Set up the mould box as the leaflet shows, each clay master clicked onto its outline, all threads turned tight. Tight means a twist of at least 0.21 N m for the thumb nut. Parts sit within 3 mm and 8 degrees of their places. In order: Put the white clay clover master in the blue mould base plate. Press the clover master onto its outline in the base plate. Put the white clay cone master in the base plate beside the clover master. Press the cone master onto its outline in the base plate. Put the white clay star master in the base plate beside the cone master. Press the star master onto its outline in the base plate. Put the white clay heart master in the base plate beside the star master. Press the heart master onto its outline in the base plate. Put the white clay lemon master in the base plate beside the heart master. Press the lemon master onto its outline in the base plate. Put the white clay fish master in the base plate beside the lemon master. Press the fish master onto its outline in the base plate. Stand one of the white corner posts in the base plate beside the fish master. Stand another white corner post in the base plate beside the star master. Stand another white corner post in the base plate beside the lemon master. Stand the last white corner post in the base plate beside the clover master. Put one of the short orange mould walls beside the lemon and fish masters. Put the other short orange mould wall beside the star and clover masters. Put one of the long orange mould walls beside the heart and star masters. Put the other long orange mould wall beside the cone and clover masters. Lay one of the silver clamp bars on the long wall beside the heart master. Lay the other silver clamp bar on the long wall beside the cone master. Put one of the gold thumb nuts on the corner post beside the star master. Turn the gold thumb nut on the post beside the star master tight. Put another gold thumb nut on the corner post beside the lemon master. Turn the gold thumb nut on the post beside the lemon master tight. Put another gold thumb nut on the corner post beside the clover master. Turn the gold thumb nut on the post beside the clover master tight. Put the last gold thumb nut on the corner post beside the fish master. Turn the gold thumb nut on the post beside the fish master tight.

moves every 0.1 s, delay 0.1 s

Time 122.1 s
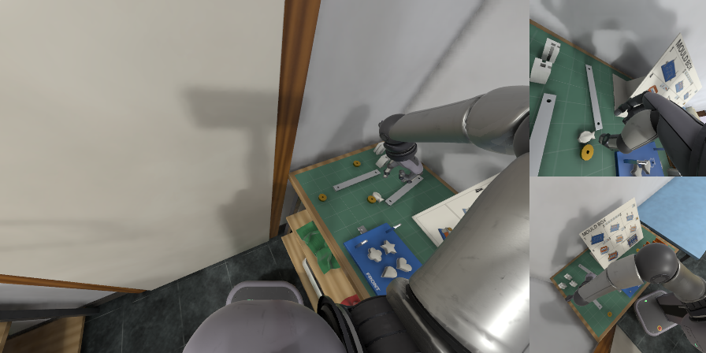C554 R603615330500600500593500463026t512513604i513566605m505537562r492534556e571525279 E500554

R496541496
R498537498e502520518
R498527499500501500500e503516512
R499518499
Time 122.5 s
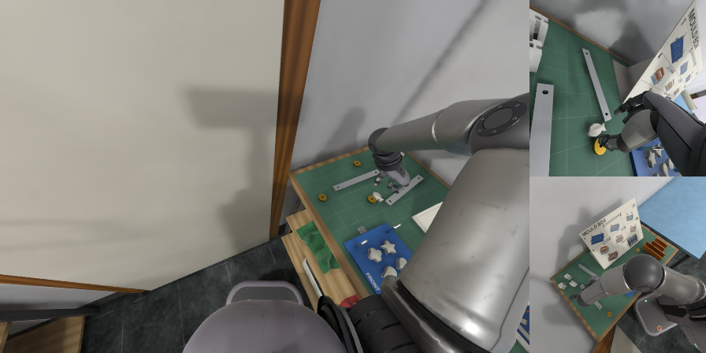C554 R602626329500600500590500456026t512513604i513566605m505537562r492534556e570530284 E500554

R499510499
R499506499
hold
hold
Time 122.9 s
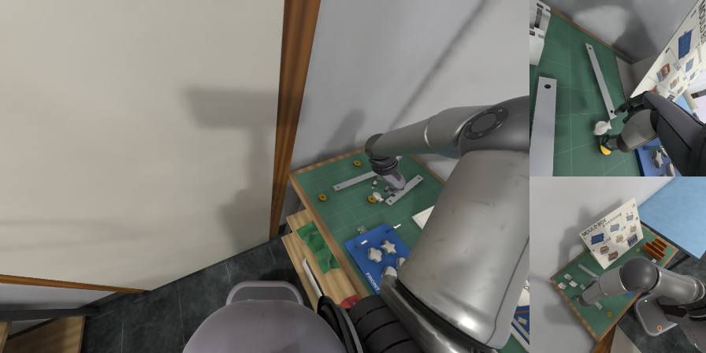C554 R602630329500600500590500456026t512513604i513566605m505537562r492534556e571533286 E500554

hold
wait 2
R500508500
R500516500t501505500i500496500
R500521500i500495500
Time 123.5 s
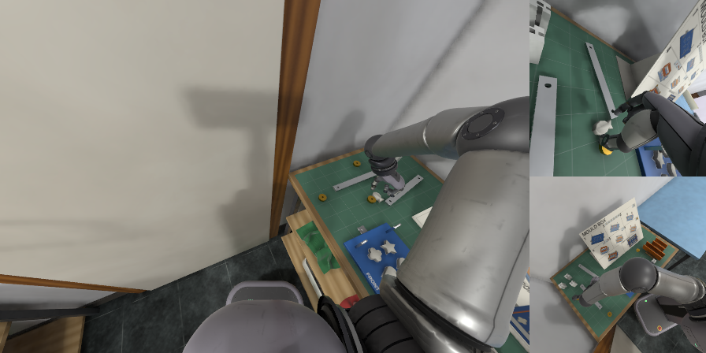C554 R602632329500600500590500456025t512513604i513565605m505537562r492534556e571534287 E500554

R500520500t500505500i500495500
R500513499t500505500i500495500
R500507499t500504500i500495500
Rt500504500i500495500
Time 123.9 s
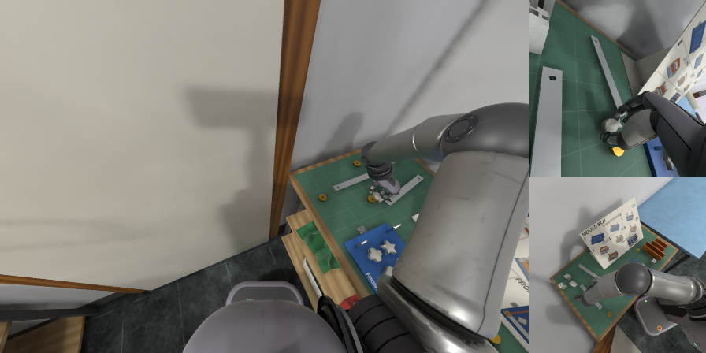C554 R602637329500600500590500456016t513519605i513559606m505537562r492534556e570537290 E500554

Rt500504500i500495500
Rt500505500i500494500
Rt500504499i500495499
Rt501510497i502490496m500500498r500500498
Rt501516495i502484494m500500497
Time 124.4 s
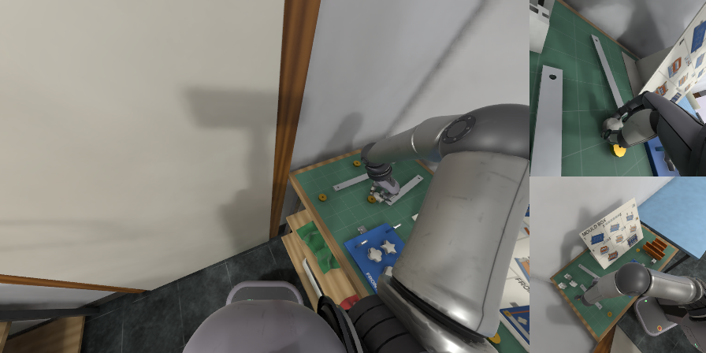C554 R602638329500600500590500456012t513521605i513555605m505537562r492534555e570538290 E500554

R499497500t501517495r500500497
R499487500t501517495i502484495m500500497
R499472500t501510498i502492498m500500497r500500498e502484488
R498454499t501505499i501496499r500500498e502474480
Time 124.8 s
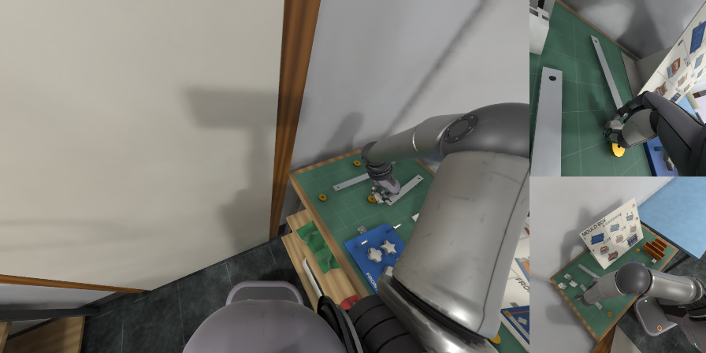C554 R602635329500600500590500456007t513525604i513552604m506537558r492534552e570536288 E500554

R495440497500499500500m500500497r500500498e500466472
R483438491500493500500r500500498e493459466
R468445485500486500500t500506499i500494499m500500497r500500498e487456462
R457462479500480500500t500507498i500493498r500501498e483461465
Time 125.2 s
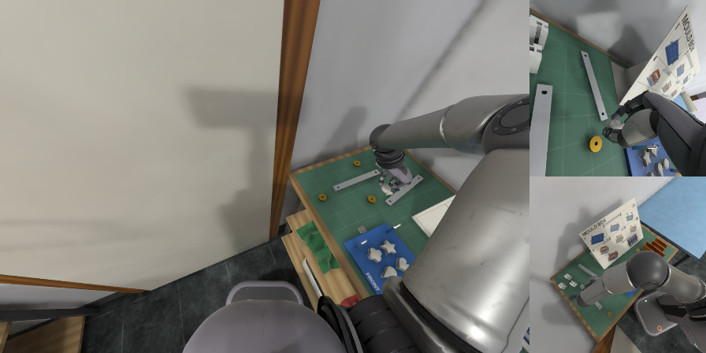C554 R598617327500600500592500462008t513524604i513553605m506537555r492534550e569524279 E500554

R453479477500478500500t501509498i501491498r500501498e482468471
R460492480500481500500t501510497i502489497m500501499e485478479
R470497485500485500500t501512496i502488496m500501499r500501499e489486486
R481499491t501514496i502487496r500501499
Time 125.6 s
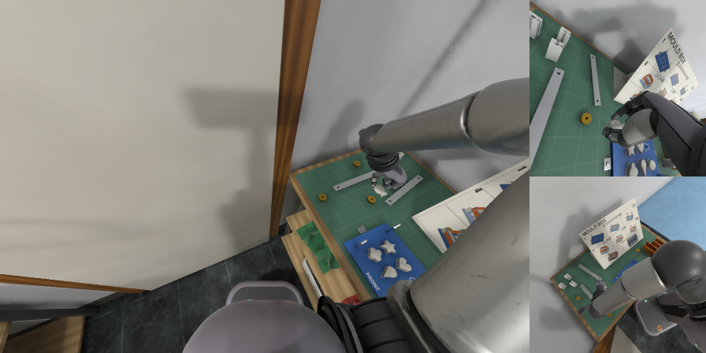C554 R586612321500600500598500482007t513525604i513552605m506537553r492535548e564515271 E500554

Rt501508498i501492498
R495500498499498500500t501505499i501495499r500501499
hold
hold
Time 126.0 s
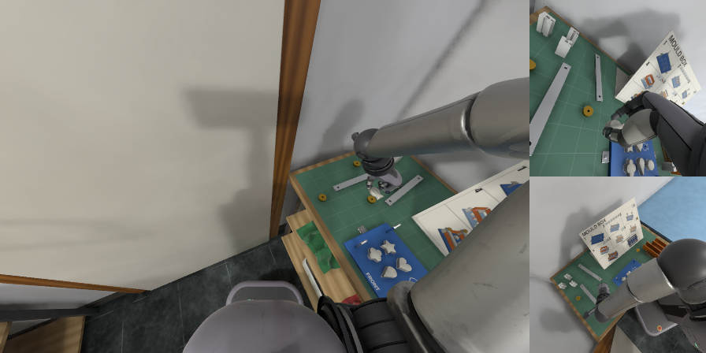C554 R583612320500600500599500486008t513525604i513553605m506538553r492536547e563514270 E500554

Rt500507499i500492498
hold
hold
B500500499
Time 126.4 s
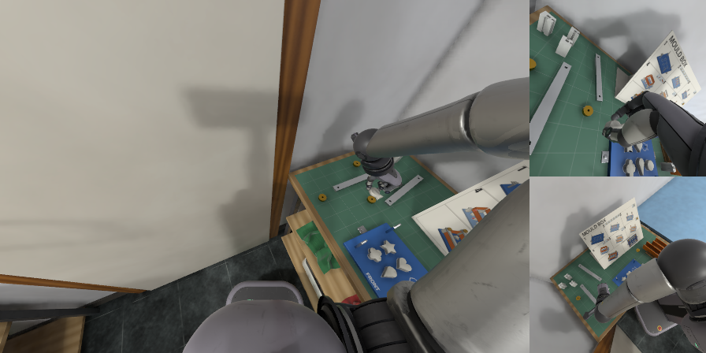C554 R583612320500600499599500486008t513524605i513553605m506538553r492536547e563514270 E500554

B496501491
B491504477
R499498498 B484507460
B479509446
